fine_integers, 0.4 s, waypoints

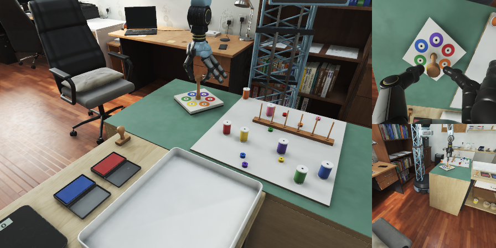R 473 -406 927, 0 0 -100, 19 98 0, 45, tips 0 -35 176, 30 125 157, 0 32 178, -30 125 157. Base. Camera 1555 -166 1390, -80 -23 -56, -26 96 -2
47261,-40554,92657,-3034,-31223,-3,4451,0,-3543,17552,3034,12481,15686,0,3238,17772,-3034,12503,15664,0,0,0

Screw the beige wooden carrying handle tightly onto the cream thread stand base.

47271,-40570,92708,-3493,-31175,-8,3229,0,-2785,17552,3034,12374,15792,0,2421,17673,-3034,12342,15774,0,-2,-1
